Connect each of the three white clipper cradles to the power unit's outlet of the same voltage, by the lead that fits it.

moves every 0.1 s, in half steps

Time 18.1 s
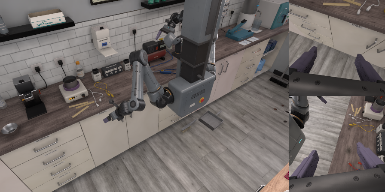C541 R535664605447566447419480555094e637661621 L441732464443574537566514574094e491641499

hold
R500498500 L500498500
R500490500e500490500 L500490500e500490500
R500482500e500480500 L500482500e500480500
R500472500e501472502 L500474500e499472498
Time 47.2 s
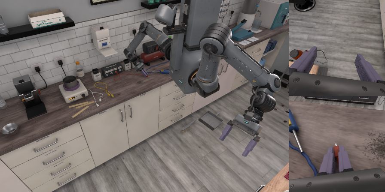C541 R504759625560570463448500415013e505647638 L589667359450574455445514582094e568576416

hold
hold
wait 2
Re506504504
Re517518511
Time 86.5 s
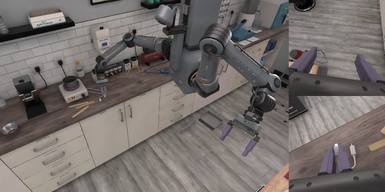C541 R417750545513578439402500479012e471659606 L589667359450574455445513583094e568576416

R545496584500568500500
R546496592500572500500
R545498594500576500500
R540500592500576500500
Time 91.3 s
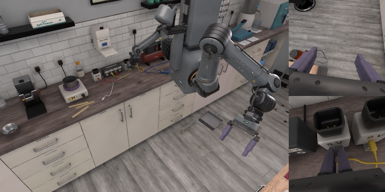C541 R459753654464576554584500555012e542657648 L589667359450574455445514582094e568576416

R500500500
hold
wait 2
R502500499500500500517
hold
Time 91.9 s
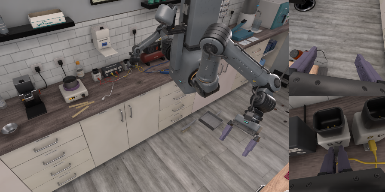C541 R459753654465577554584500555012e542657648 L589667359450574455445514582094e568576416

hold
hold
hold
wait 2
R502496495
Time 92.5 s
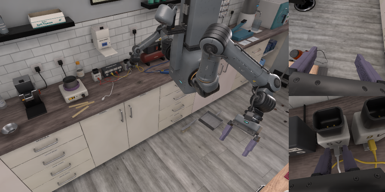C541 R460753654465577554584500555029e542657648 L589667359450574455445514582094e568576416

R504488488
R499482473
R488476455500498500500
R472478436502486499500
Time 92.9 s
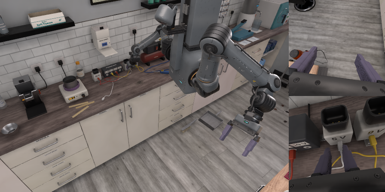C541 R459749648464577553583500555029e540657648 L589667359450574455445514582094e568576416

R458484420503470501500
R444488405503450503500e489500500
R438494395503434503500e502498499
R438496393502426506500e506492500
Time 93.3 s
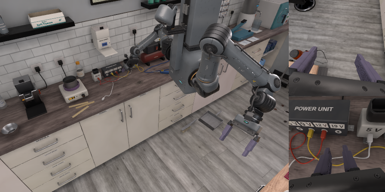C541 R447747628447575539559500581029e535657647 L589667359450574455445514582094e568576416

R439496392502422506500e499494498
R445498397501422508500e494498500
R447500396499422509500
R452500396498420507500
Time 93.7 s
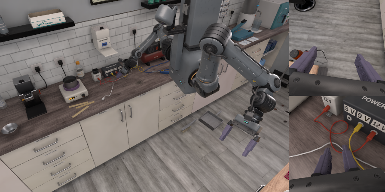C541 R434747605431572503505500600029e532656647 L589667359450574455445514582094e568576416

R453498394498420507500
R455500393498422507500
R456500392496422508500
R460502389496422506500
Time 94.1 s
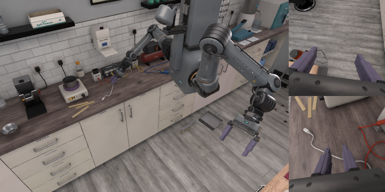C541 R424747581438568462448500585029e519657644 L589667359450574455445514582094e568576416

R461502387495422504500
R462504390495428504500e396510448
R468506401497438503500
R474506418496452501500
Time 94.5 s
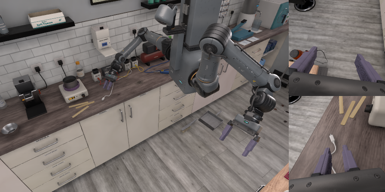C541 R415748558465565433411500546029e497660633 L589667359450574455445514582094e568576416

R482512434497468499500
R489514457498482501500
R494512477
R497508492500498500500
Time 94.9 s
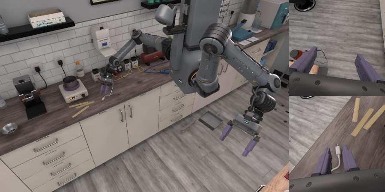C541 R412750547476564427405500531029e487662625 L589667359450574455445514582094e568576416

hold
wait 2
R500500500
hold
R499506496
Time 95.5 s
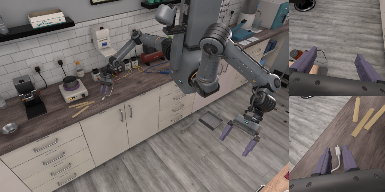C541 R412751547477564427405500530029e487662625 L589667359450574455445514582094e568576416

R498512494
R497518491
R496524489
R498526488500498500500
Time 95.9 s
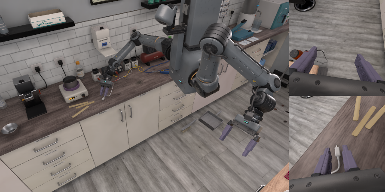C541 R411755545477564427405500530029e485664623 L589667359450574455445514582094e568576416

R498522490
R498516494
R499512496
R497506499
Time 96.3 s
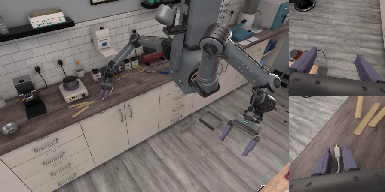C541 R411759543478564427404500529029e483666620 L589667359450574455445514582094e568576416

hold
hold
R502500499500500500471
hold
hold
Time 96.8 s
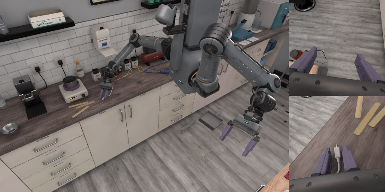C541 R411759543477564427404500529029e483666620 L589667359450574455445514582094e568576416

hold
hold
hold
hold
hold
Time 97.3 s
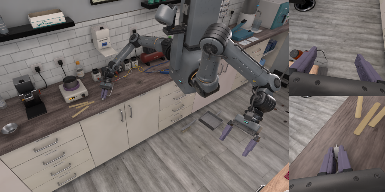C541 R411759543477564427404500529012e483666620 L589667359450574455445514582094e568576416

R498492501
R497482503500502500500
R492468514502510499500
R489462528502520499500
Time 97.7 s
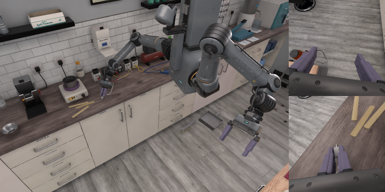C541 R410754545474565428406500535012e484664622 L589667359450574455445514582094e568576416

R484472544504540499500
R481486560505562496500
R483496570505572496500
R485500576505576496500
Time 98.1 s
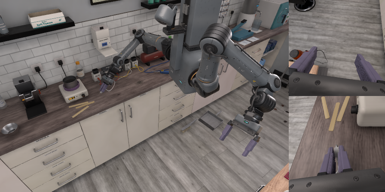C541 R406751559446568450432500573012e494662631 L589667359450574455445514583094e568576416

R490502578503578497500
R493502579501578497500
R498502582501578497500e506496504
R500502583502578499500e494496496
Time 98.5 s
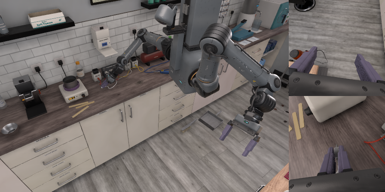C541 R406751577429570489485501599012e498662634 L589667359450574455445514582094e568576416

R505502583503578501500e486500490
R511502583501578502500e476502481
R515502582501578504500e464506471
R518500585503578503500e456518461
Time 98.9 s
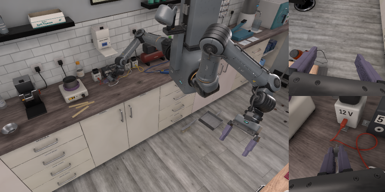C541 R409752595433568530542501591012e494662631 L589667359450574455445514582094e568576416

R521498582505576502500
R525498580506572504500
R522500573506558504500
R518504561504544501500
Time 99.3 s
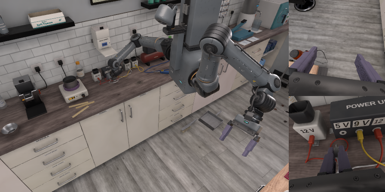C541 R414751611453565560579501561012e485667622 L589667359450574455445514582094e568576416

R508504544504526499500
R499506526
hold
hold
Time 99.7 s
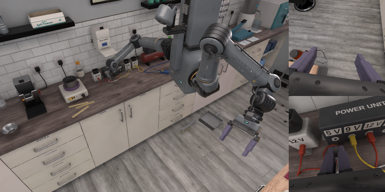C541 R414752616458564564584500555012e484668621 L589667359450574455445514582094e568576416

R500500500
hold
R498500501
R496500506
R491500512
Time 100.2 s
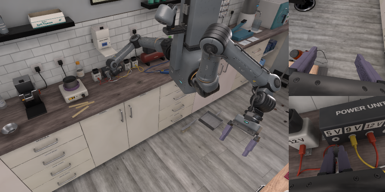C541 R414752617458564564584500555012e484668621 L589667359450574455445514582094e568576416

R491500516
R490500514
R491500512
R491500510
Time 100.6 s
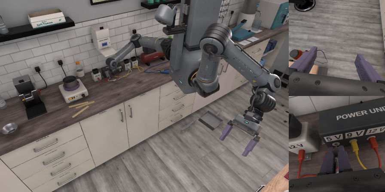C541 R412752620458564564584500555012e485668622 L589667359450574455445514582094e568576416

R493500509501500502500
R493498511
R491496516
R488496519503500501500
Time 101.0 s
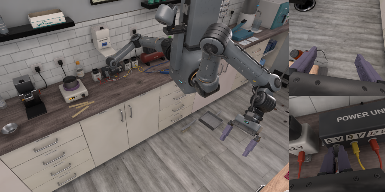C541 R411752621458564564583500555012e485667622 L589667359450574455445514582094e568576416

R488496519503500503500
R488496519
hold
hold
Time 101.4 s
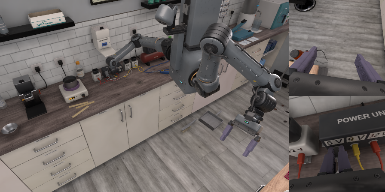C541 R411752622458564564583500555012e485667623 L589667358450574454445514582094e568576416

R491496512
R496498508
R499498503501500502500
R502498499
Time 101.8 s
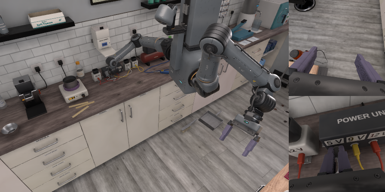C541 R411752622458564564583500555012e485668623 L589667359450574455445514582094e568576416

R503498497
hold
hold
R500500500500500500500
hold
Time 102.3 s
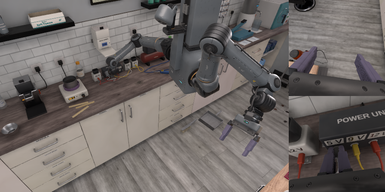C541 R411752622457564564583501555012e485668623 L589667359450574455445514582094e568576416

hold
hold
R502500499500500500516
hold
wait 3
